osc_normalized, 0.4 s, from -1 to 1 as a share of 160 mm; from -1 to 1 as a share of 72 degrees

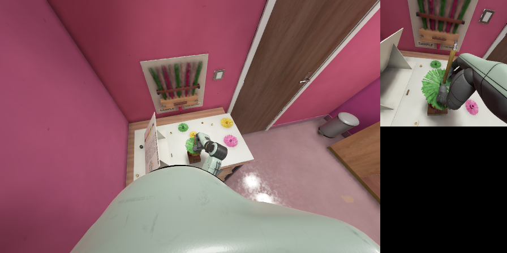R 461 -138 238, 14 40 -90, 94 -34 0, 7, tips 23 37 128, 24 72 131, 8 54 76, -14 52 67. Base. Head -14 55. Camera 100 -17 998, 56 -14 -82, -24 -97 0

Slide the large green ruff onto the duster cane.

[0.003, 0.000, -0.186, 0.000, 0.000, 0.000, 0.86, -0.001, -0.035, 0.012, -0.009, 0.044, 0.016, 0.000, 0.000, 0.000, 0.000, 0.000, 0.000, 0.000, 0.000, 0.000, 0.000, 0.000]
